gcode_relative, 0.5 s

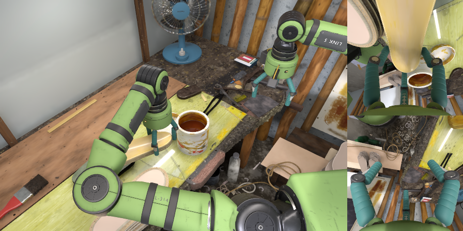R 476 26 201, 0 0 -100, 0 100 0, 102. L 376 388 143, 0 0 -100, 72 70 0, 74. Camera -149 359 754, 72 -2 -70, -7 -100 -5

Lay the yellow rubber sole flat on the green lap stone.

T2 G91 G1 X20.2 Y34.5 Z-5.8 A-0.1 B-0.5 C19.1 S70.9
